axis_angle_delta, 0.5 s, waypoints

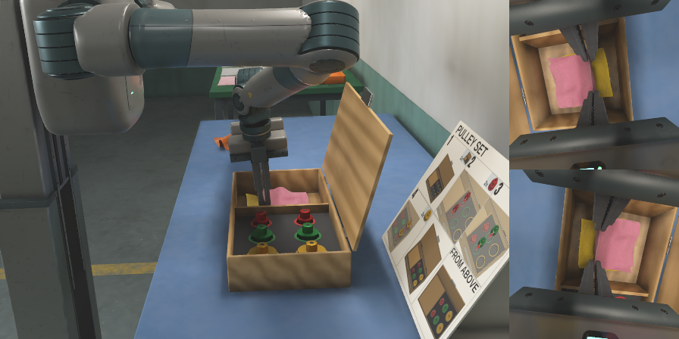R 397 22 856, 7 14 -99, 100 0 7, 5. L 398 117 855, 7 -14 -99, -100 0 -7, 2. Base. Camera 369 -1241 1379, 1 94 -33, 100 -2 -4

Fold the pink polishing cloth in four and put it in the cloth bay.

right position: -1.2 0.1 -0.9; rotation: 0.02 1.00 -0.01 2.7; gripper: 0.6
left position: -1.3 0.0 -0.8; rotation: 0.01 1.00 0.00 2.4; gripper: 0.0
base: 0.0 0.0 0.0
